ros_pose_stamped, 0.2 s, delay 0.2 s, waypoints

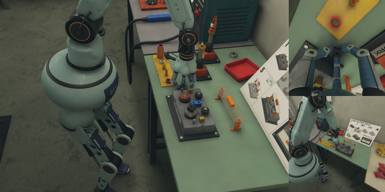R 372 48 21, 0 0 -100, 77 64 0, 22, tips 0 -19 146, 19 11 146, -14 9 145. Base. Camera 505 -887 828, -23 70 -68, 95 31 0
pose: {position: {x: 0.3722, y: 0.0484, z: 0.0208}, orientation: {x: -0.424, y: -0.905, z: 0.000, w: 0.000}}
gripper: {position: 0.0224}
thumb: {thumb_x: 0.0000, thumb_y: -0.0187, thumb_z: 0.1459}
index: {index_x: 0.0188, index_y: 0.0113, index_z: 0.1460}
middle: {middle_x: -0.0145, middle_y: 0.0087, middle_z: 0.1450}
base: {forward: 0.0000, left: 0.0000, turn_left: 0.000}

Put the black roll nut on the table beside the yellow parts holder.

pose: {position: {x: 0.3723, y: 0.0483, z: 0.0231}, orientation: {x: -0.421, y: -0.907, z: 0.002, w: -0.004}}
gripper: {position: 0.0317}
thumb: {thumb_x: 0.0000, thumb_y: -0.0244, thumb_z: 0.1461}
index: {index_x: 0.0237, index_y: 0.0141, index_z: 0.1463}
middle: {middle_x: -0.0192, middle_y: 0.0119, middle_z: 0.1451}
base: {forward: -0.0008, left: -0.0001, turn_left: 0.000}
